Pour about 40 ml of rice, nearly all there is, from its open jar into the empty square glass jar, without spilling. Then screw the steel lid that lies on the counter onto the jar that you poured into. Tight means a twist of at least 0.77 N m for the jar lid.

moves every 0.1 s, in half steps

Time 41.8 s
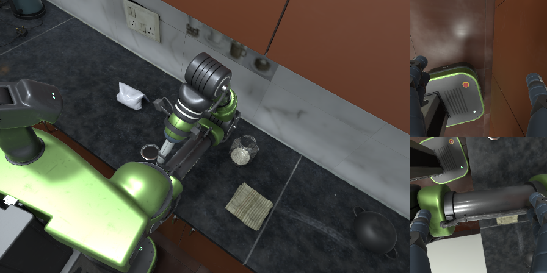C555 R507655345498599511558492581126t500425646i512574647m488574647e541674386 L356804410499599511563492577126t500575645i512426647m488426647e405762328

R499500497 L498500499
E510502
E533508
E560514
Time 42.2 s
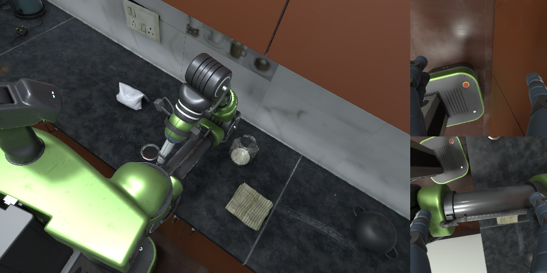C555 R507656345498599511558492581126t500425646i512574647m488574647e541674386 L356804410498599511563492577126t500575645i512426647m488426647e405762328

E574517
E565514
hold
hold
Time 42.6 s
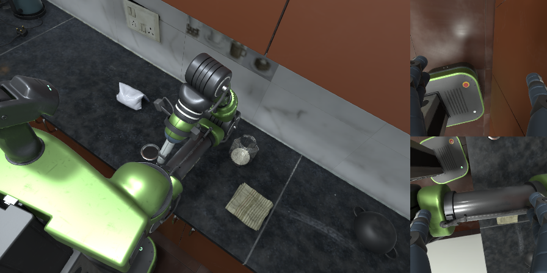C555 R507656345498599511558492581126t500425646i512574647m488574647e541674386 L356804410499599511563492577126t500575645i512426647m488426647e405762328

hold
hold
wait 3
R499498498501502502500 L494492499502498499500
R500498500504506505500 L486482501504494499500
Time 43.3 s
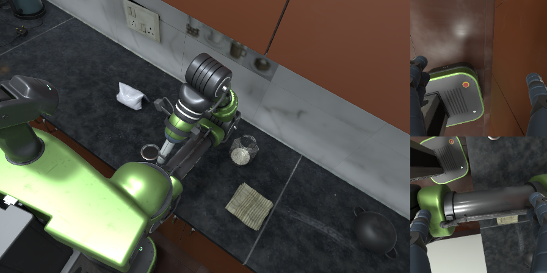C555 R507655345497599511559492581126t500425646i512574647m488574647e541674386 L356804410499599512563492577126t500575645i512426647m488426647e405762328

R501500502506512511500 L470464503509486498500
R505502504508518517500 L455446504512480499500
R510504507511522521500 L439424506518472497500
R515504513515528526500 L430406508520470497500
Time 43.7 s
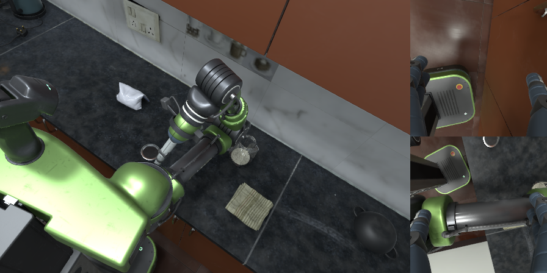C555 R507656346491598515566494575126t500425646i512574647m488574647e549676379 L350797411498598517555486582126t500575645i512426647m488426647e405762332

R522506519519532528500 L426388512526470498500
R527508525522532531500 L432380517530474500500
R535512529523534530500 L452376532532484503500
R540514532524534532500 L477378548534494504500
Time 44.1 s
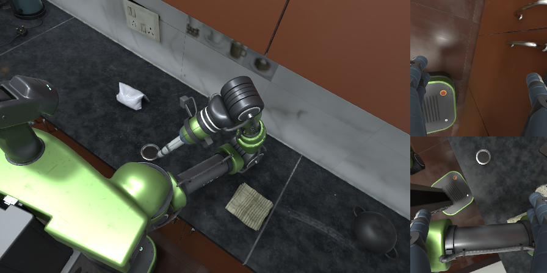C555 R512657351477593530580500560126t500425646i512574647m488574647e563684364 L339775415495594534542471586126t500575645i512426647m488426647e401764339

R548516536525534529500 L508388567534508504500
R552518538526534528500 L538402582532518506500
R557520542526534528500 L564422590529528505500
R561522544526534528500 L582436591526532505500
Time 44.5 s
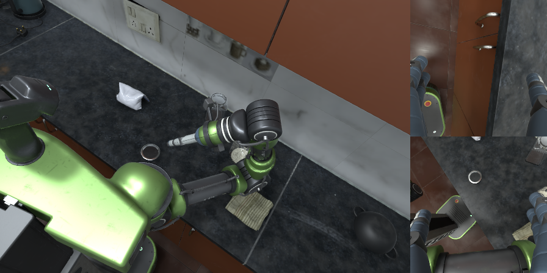C555 R521660358470582548590507544126t500425646i512574647m488574647e569697348 L345759429496586550551458575126t500575645i512426647m488426647e394765342

R570524545528534526500 L596450585524536505500
R575526546527536525500 L607458580521538504500
R582528548525538523500 L616466572519538505500
R586532550525538523500 L621470566518538504500
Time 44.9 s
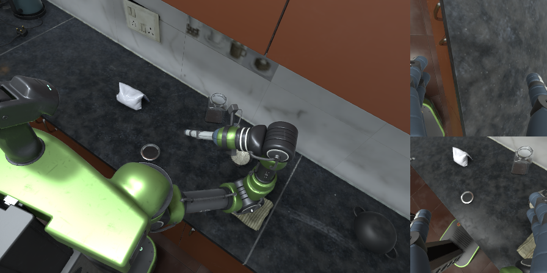C555 R533664366470570565595515527126t500425646i512574647m488574647e568712336 L363752443505580560566453558126t500575645i512426647m488426647e390766342

R593536552526540521500 L627476557518538504500
R599540553525542519500 L631478549518538504500
R606544552521544517500 L634482540518538504500
R611550553518544514500 L637484531516538505500
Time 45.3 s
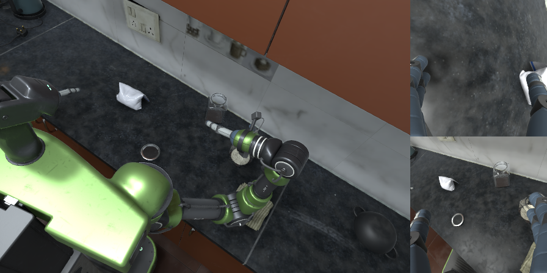C555 R550671376480557579597524507126t500425646i512574647m488574647e562726328 L385748451516574565578450538126t500575645i512426647m488426647e388766343

R616554552516546511500 L639486524518538507500
R617558551512546506500 L641486516518538507500
R617562547508544504500 L642488507519538505500
R617566544504544502500 L640488498518536504500
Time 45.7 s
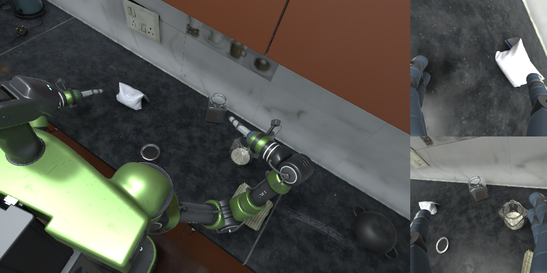C555 R570681384498551586595529485126t500425646i512574647m488574647e556735325 L408746454527569567586451516126t500575645i512426647m488426647e386766343

R616568539502542499500 L641490490519536505500
R615570535499542496500 L641488483519536505500
R614572531497540492500 L640488476520536507500
R616574527493540490500 L637488468520536507500
